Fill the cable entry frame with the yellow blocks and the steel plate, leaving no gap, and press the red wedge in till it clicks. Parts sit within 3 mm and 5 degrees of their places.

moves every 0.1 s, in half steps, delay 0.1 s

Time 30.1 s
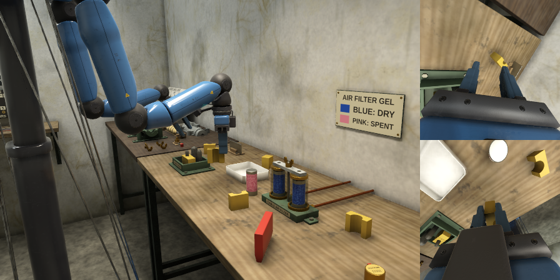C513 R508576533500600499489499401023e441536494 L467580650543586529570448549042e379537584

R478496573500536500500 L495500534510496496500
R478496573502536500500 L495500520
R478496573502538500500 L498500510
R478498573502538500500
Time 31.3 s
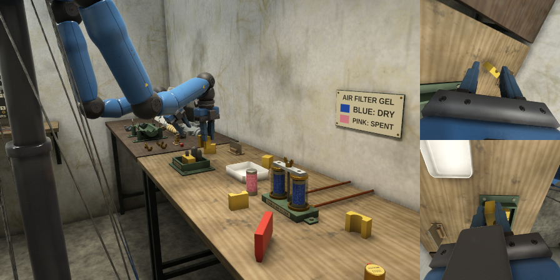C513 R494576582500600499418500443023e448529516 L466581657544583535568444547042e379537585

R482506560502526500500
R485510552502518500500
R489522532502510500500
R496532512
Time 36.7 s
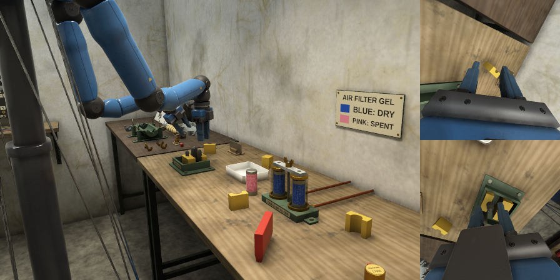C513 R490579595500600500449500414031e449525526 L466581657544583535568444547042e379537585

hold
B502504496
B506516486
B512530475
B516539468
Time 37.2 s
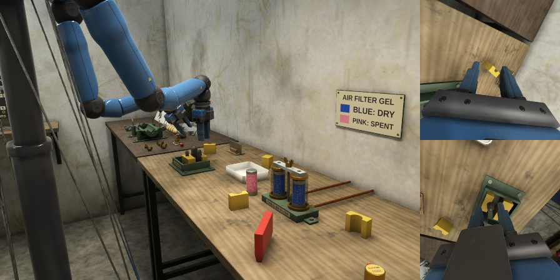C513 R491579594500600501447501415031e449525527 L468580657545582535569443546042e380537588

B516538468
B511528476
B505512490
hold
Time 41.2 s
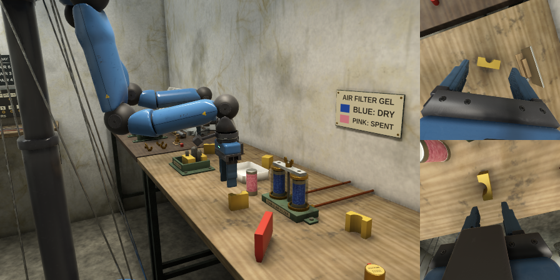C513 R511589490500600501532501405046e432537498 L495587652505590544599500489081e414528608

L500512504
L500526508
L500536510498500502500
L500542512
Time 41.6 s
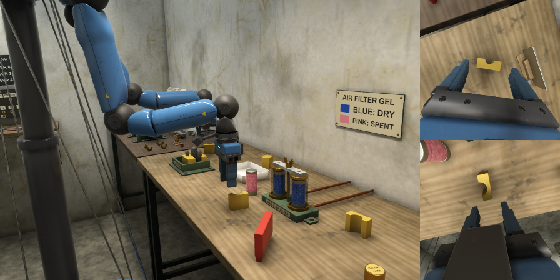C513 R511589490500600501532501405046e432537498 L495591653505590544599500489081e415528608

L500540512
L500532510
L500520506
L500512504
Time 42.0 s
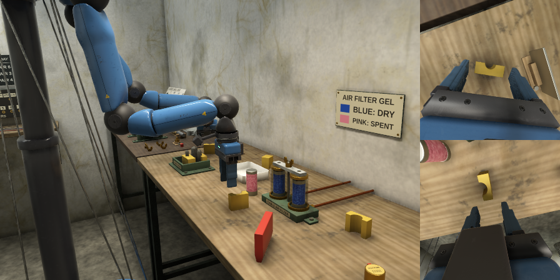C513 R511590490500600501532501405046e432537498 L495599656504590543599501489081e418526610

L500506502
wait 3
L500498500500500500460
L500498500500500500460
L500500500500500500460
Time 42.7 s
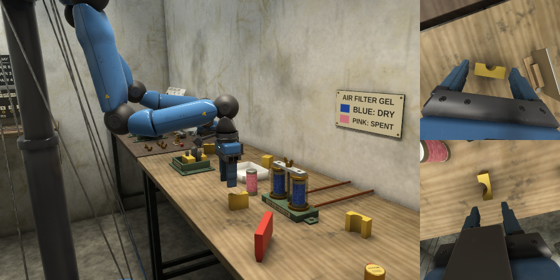C513 R511589490500600501532501405046e432537498 L495600656504590543599500489081e418526610

hold
L500500500500500500460
L500498500500500500460
L500498500500500500490
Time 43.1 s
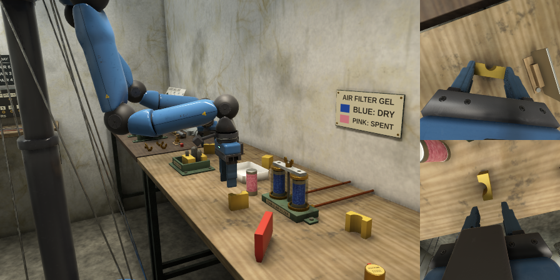C513 R511589490500600501532501405046e432537498 L495600656504590543599501489059e418526610

L500498500500500500490
L500500500500500500490
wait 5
L500490498
L500478498500502500500
L498462494500506500500
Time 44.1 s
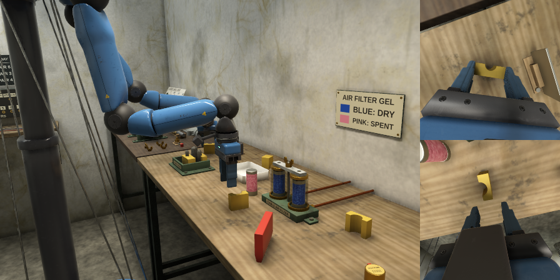C513 R511590490500600501532501405046e432537498 L495600656504590543599501489059e418526610

L496448488498512500500
L493444472496522502500
L489446458496530502500
L488454446496534502500
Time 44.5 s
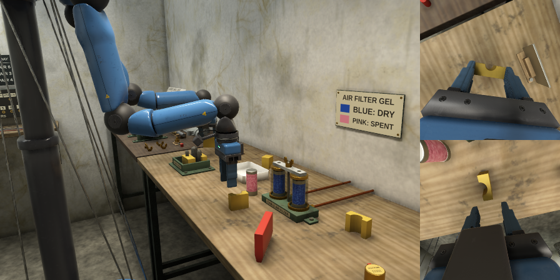C513 R511590490500600501532501405046e432537498 L494590653508591541598501479059e413529608

L486460436496536502500
L484468432496536502500
L484474430496534502500
L484478428498534500500
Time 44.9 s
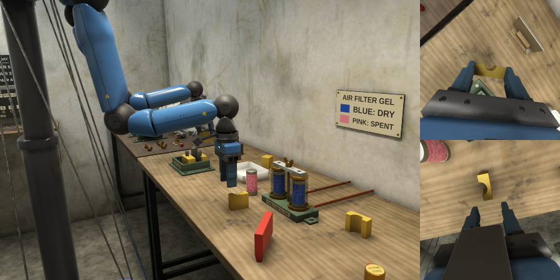C513 R511589490500600501532501405046e432537498 L491580638519592534587501450059e401534603

L484480428500536498500
L484482428500536498500
L482486425500534498500
L482490425500534498500
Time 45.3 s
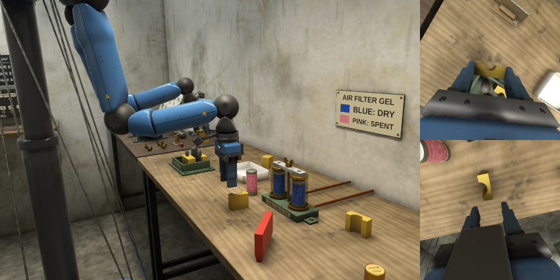C513 R511589490500600501532501405046e432537498 L487576621528592528570500429059e391536599

L482492425502534498500
L484494432502532496500
L486498438502528496500
L487502448502522496500
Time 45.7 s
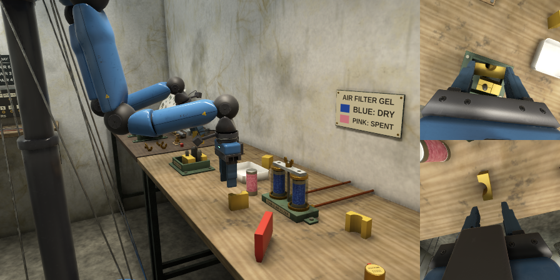C513 R511589490500600501532501405046e432537498 L484574607535591522553500415059e385537598

L489508460502516498500
L495522478
L498534492500502500500
L500532498
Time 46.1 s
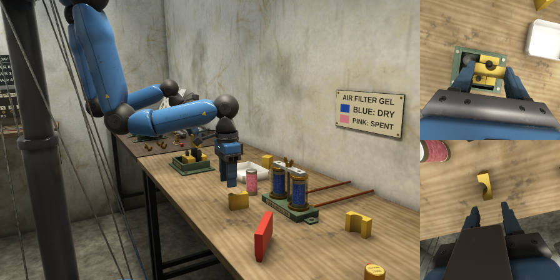C513 R511589490500600501532501405046e432537498 L481577598539590519542501409059e380538597

L500520500
L500508500
L498502500
hold
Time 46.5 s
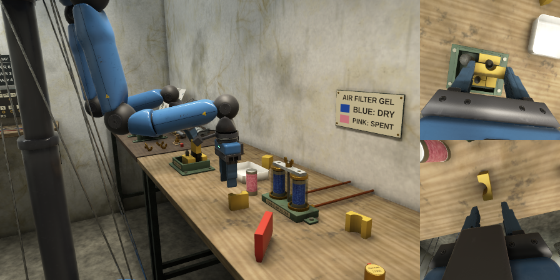C513 R511589490500600501532501405046e432537498 L481582598539590519542500409059e380538597

hold
R500512500 L500510500
R500526502500498500500 L502522500
R500536504 L502528502
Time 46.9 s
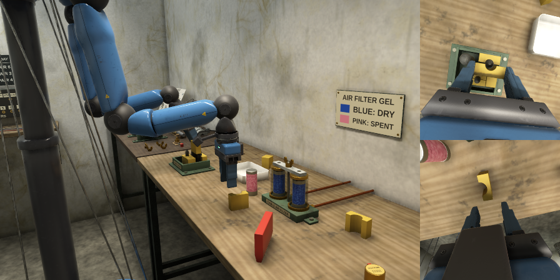C513 R511590490500600501532501405046e432537498 L481583598539590519542500409059e379538597

R500540504498498498500 L502526502
R500540502 L502526500
R500534502500500500500 L502528500
R500522502 L500528500
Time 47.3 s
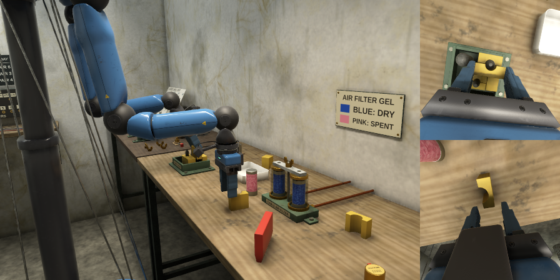C513 R511599491500600500533500406046e431537499 L482589598539590519542500409059e380538597

R500512502 L500526500
R500506500 L500526500
L498524500
L498520500
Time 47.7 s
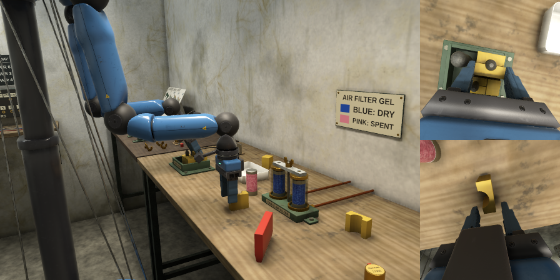C513 R511603491500600500533500406046e432537499 L482596598539590519542500409059e380538597

L500518500
hold
hold
hold
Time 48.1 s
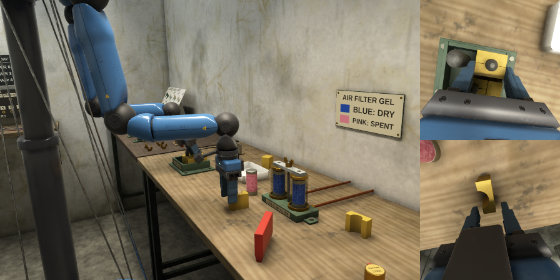C513 R511603491500600500533500406046e432537499 L482598598539590519542500409059e380538597

R500500500500500500460 L498502500500500500510
R500500500500500500460 L498502500500500500507
R500498500500500500460
R500498500500500500464
hold
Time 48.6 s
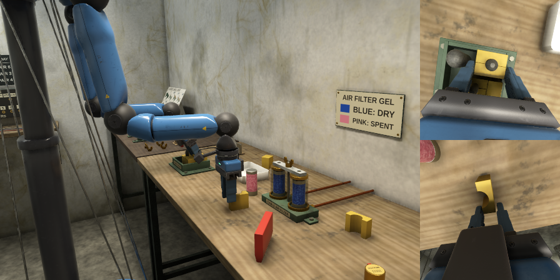C513 R511603491500600500533500406023e432537499 L482599598539590519542500409069e380538597

L500500500
hold
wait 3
R500490500 L500490500
R498476502 L500478500
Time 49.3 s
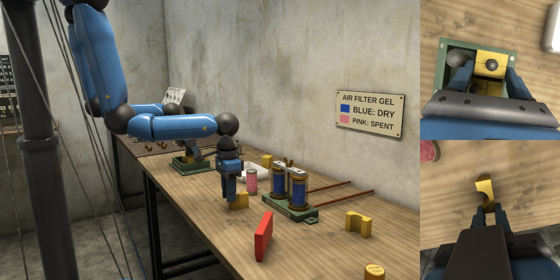C513 R511603491500600500533500406023e432537499 L482599598539590519542500409066e380538597

R496460508500502500500 L500460502
R493448518500508500500 L500440504498498498500
R485444544500516500500 L498422512498490496500
R478448569500524500500 L495410526498484496500
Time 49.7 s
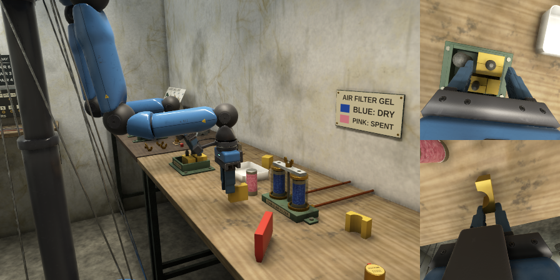C513 R510593494501600500528500404023e429537499 L482588599540590518543499410066e379538597

R474458585500530500500 L493406540496478496500
R469468595502534500500 L491410550494476494500
R467474599502534500500 L488416560496476492500
R467478601502534502500 L488422566496476494500
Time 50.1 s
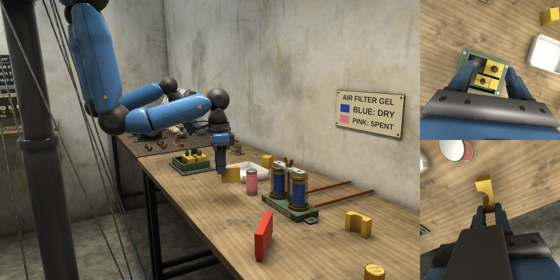C513 R505585510501600499509499400023e426538501 L480570606540589521556495417066e379538598

R467482601502534502500 L488428572496476494500
R469486601502534500500 L486432578496476492500
R469488601500536500500 L484438582496476492500
R467488603500536500500 L484442584496478492500
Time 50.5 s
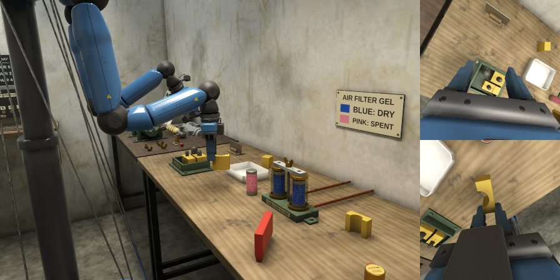C513 R498581532500600500483500401023e425538503 L478554622541587526569488429066e382538599

R467488603502534500500 L484446588496478492500
R467490603502534500500 L483450592496476492500
R469492603502534500500 L483454594496476492500
R469494603502534500500 L483456594496478490500
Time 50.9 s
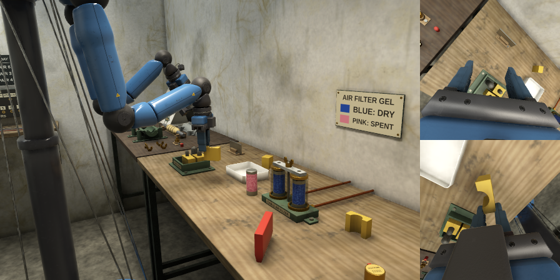C513 R491579555500600499458500409023e429537508 L474542642542586530580481442066e387537603

R469492603502534500500 L481462594496478490500
R467492603502534500500 L481466596496476492500
R467494603500534500500 L481472592496478492500
R467496603500534500500 L484476584498482492500
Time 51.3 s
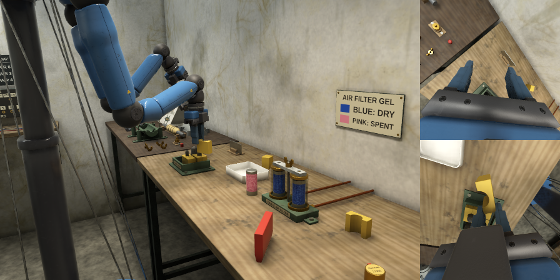C513 R484577577500600500436500423023e433535517 L470533662542584534587474458066e393535610

R469496603502534500500 L486482570498486494500
R469498601502534500500 L488486554498490494500
R469498597502532500500 L493492536500494496500
R469500589502530500500 L495494520
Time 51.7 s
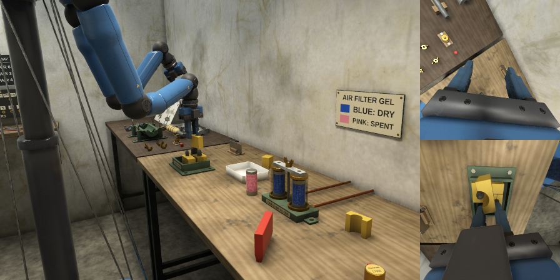C513 R477577600500600499418500442023e437530532 L467529678543583537589468468066e396533617

R476504573502522500500
R482508558502514500500 L500498500500498500500
R489520534
R496530512500502500500
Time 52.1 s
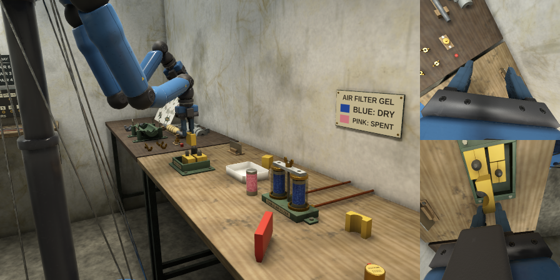C513 R472578617500600500410500457023e439524544 L467529681543582538589467469066e397533618

R500530502
R500520500
R500510498
hold
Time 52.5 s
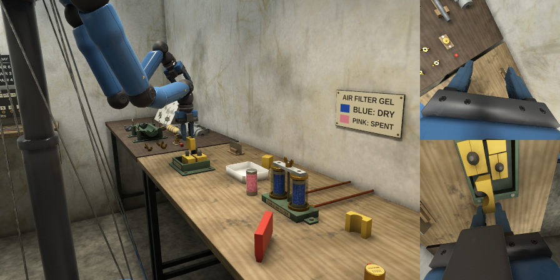C513 R471584618500600500409500458023e439523545 L467529681543582538590467470066e397533618

hold
hold
R504510502
R506520504
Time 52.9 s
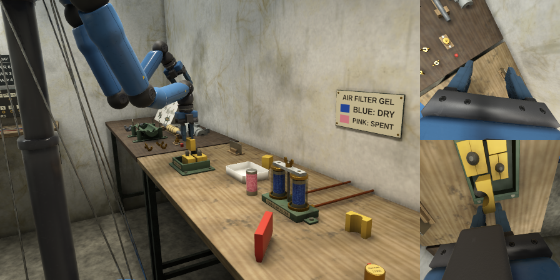C513 R471585619500600500409500458023e439523546 L467529681543582538589467470066e397533618

R504524504
R502524502
R502526500
R500528500
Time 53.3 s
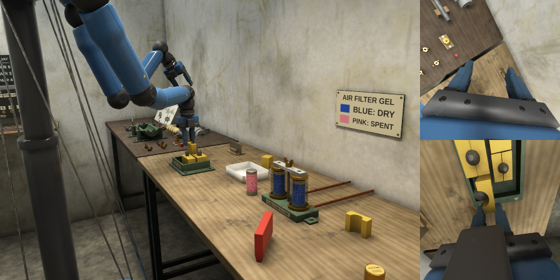C513 R472590619500600499409500458023e440522547 L467529681543582538590467470066e397533618

R500528500500500500500
R500528500
R500526500
R500524500
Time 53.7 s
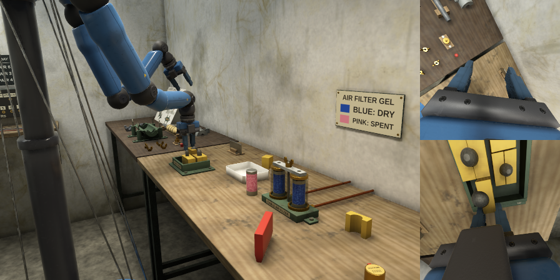C513 R472597619500600499409500458023e440521548 L467529681543582538590467470066e397533618

R500520500
R500516500
hold
hold
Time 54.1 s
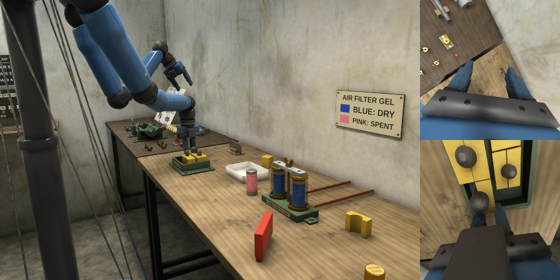C513 R472601619500600500409500458023e441520549 L467529681543582538589467470066e397533618

R500504500500500500510 L500500502
R500504500500500500508
hold
hold
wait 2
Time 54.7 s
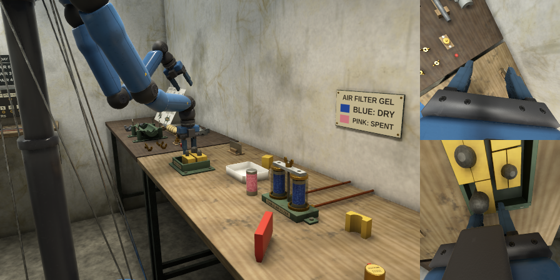C513 R472601619500600500409500458033e441520549 L467529681543582538589467470066e397533619

hold
hold
hold
R500498500
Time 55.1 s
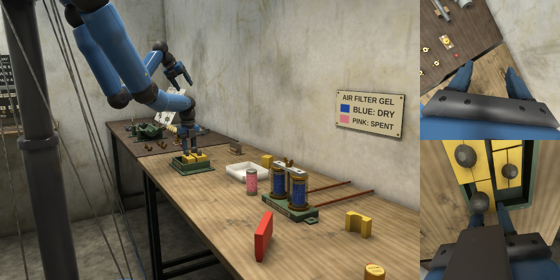C513 R472601619500600500409500458031e441520549 L467529681543582538590467470066e397533619

hold
R500490500
R500478500
R500458500
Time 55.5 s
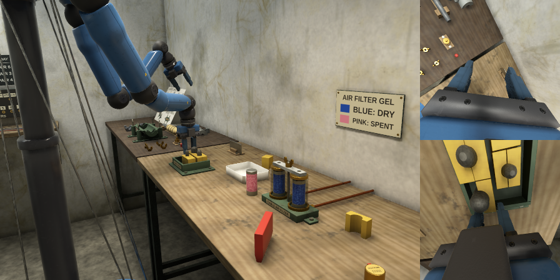C513 R472599619500600500409500458031e440521548 L467529681543582538590467470066e397533619

R502436498502498500540
R508418488504494496540
R519410475506488492540
R529412461510482490540
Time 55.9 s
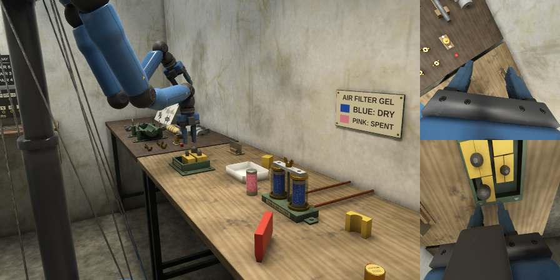C513 R474582617503600503411504454046e439525542 L467529681543582538589467470066e397533619

R540420447512478486535
R548430437512476484500
R552436431511476482500
R554442427507476480500
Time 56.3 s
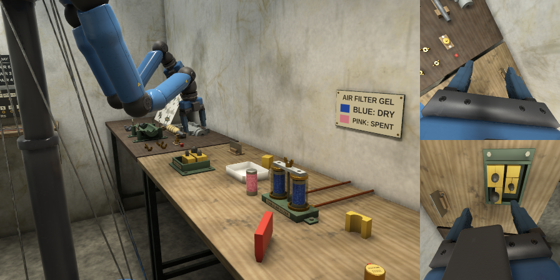C513 R484566604513598514422519440081e437531530 L467529681543582538589467469066e397533619

R556448424505476480500
R558452424505478480500
R558456422503478480500
R558460420501478480500
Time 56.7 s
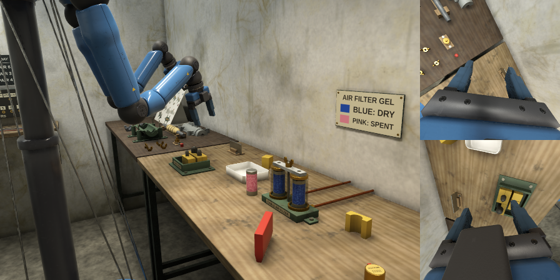C513 R494556589523595520435530430081e436534522 L467529681543582538589467469066e397533619

R558462418501478478500
R558462418499478478500
R558466418497480480500
R558468418495480480500
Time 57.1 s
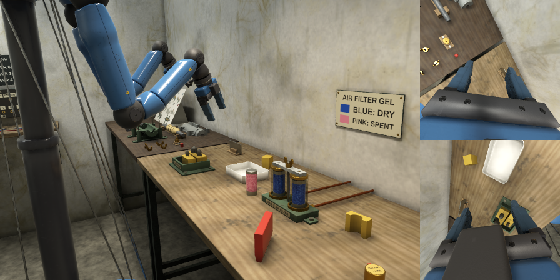C513 R507548571534591525454539421081e434536513 L467529681543582538589467469066e397533619

R558468418493480480500
R560468416491480480500
R560472416491482480500
R558472416491482480500
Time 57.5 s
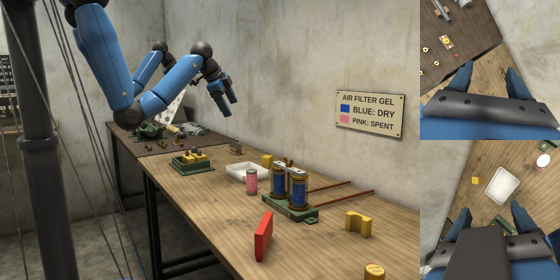C513 R520541552543586527473540413081e436536509 L467529681543582538589467469066e397533619

R558472416491482482500
R558474414488482484500
R558478414486482484500
R560478414486482486500
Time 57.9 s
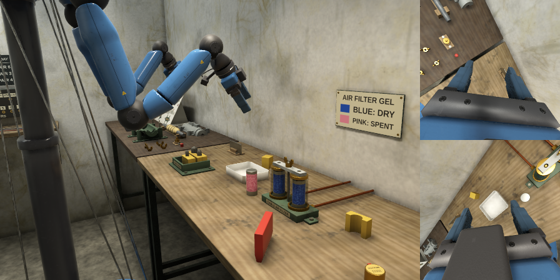C513 R533535533550582527491536407081e440535505 L467529681543582538589467469066e397533619

R558478414488482486500
R558478414488482486500
R558480414486482488500
R558480414486482490500
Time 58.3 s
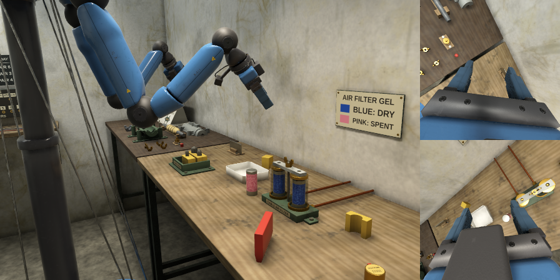C513 R546530514555579527508527404081e449533500 L467529681543582538589467469066e397533619

R556480414488482490500
R556482414488482490500
R558484414488480490500
R558484416490480492500
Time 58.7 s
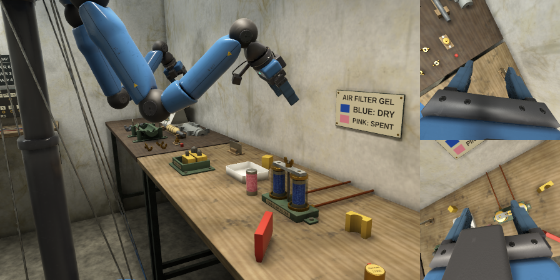C513 R560526492557577529526516405081e463526490 L467529681543582538589467469066e397533619

R556484414490482492500
R556486414490482492500
R556486414490480492500
R556488416492480492500
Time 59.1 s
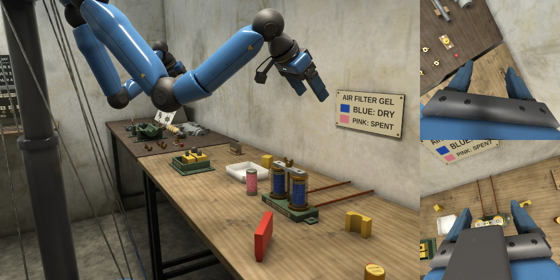C513 R572524476557576531539509408081e471519482 L467529681543582538589467469066e397533619

R556490416492482492500
R554492420492482494500
R550494425494484496500
R542496439496490496500
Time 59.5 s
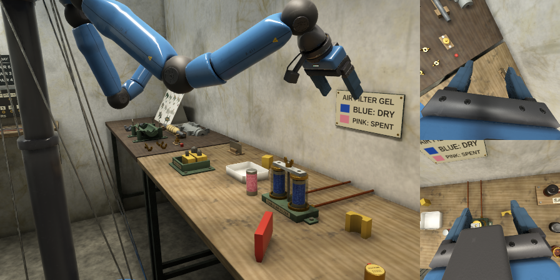C513 R585522455555575537554502416081e484501468 L467529681543582538589467469066e397533619

R533500455498494498500
R523502471
R512502484498500498500
R504502494498500498500
